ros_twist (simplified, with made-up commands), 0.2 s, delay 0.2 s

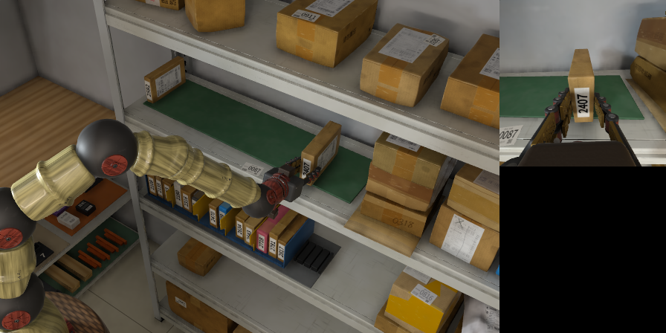R 794 -261 453, 94 5 -34, 5 -100 0, 39. Base. Camera -233 -797 1483, 61 43 -67, 58 -81 0

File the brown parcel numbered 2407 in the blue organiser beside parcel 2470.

twist: {linear: {x: -0.232, y: -0.016, z: 0.014}, angular: {x: 0.00, y: 0.00, z: 0.00}}
gripper: {position: 0.000}
cmd_vel: {linear: {x: 0.000, y: 0.000}, angular: {z: 0.00}}
